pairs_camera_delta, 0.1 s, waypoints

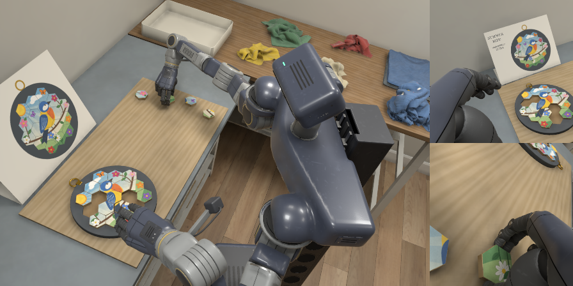R -197 -189 1636, -12 67 73, -29 68 -67, 46, tips 15 13 125, 24 74 125, 7 74 125, -10 40 66, -21 39 59. L -134 173 826, -10 21 97, 86 51 -2, 96, tips 15 12 123, 21 -106 124, 4 -106 125, -13 -107 122, -28 -104 102. Base. Camera 1122, 13 -67 -73

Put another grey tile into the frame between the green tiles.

R: position x=+0 y=+0 z=+0 grip=-15 thumb thumb_x=+0 thumb_y=+8 thumb_z=-1 index index_x=+0 index_y=-4 index_z=-1 middle middle_x=+0 middle_y=-4 middle_z=-1 ring ring_x=+0 ring_y=+0 ring_z=-2 little little_x=+1 little_y=+0 little_z=-2 | L: position x=+0 y=+0 z=+0 | base forward=+0 left=+0 turn_left=+0.0
